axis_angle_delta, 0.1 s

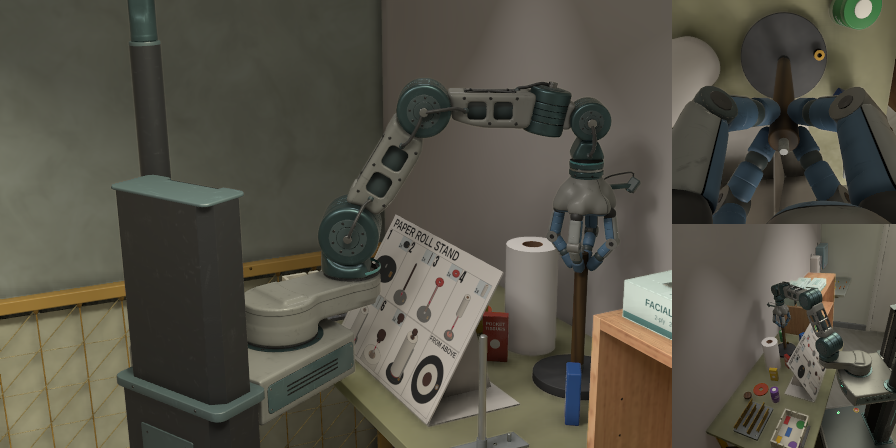R 449 -399 242, 0 0 -100, -99 -14 0, 17, tips 0 -18 156, 18 0 157, 0 18 157, -18 0 157. Base. Camera -1121 -1092 808, 75 60 -28, 62 -78 -3

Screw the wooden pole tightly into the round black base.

position: 0.0 0.0 -0.4; rotation: 0.00 0.00 -1.00 27.5; gripper: 0.2; thumb: 0.0 1.7 -1.0; index: -2.6 0.0 -1.7; middle: 0.0 -2.7 -1.8; ring: 2.6 0.0 -1.7
base: 0.0 0.0 0.0
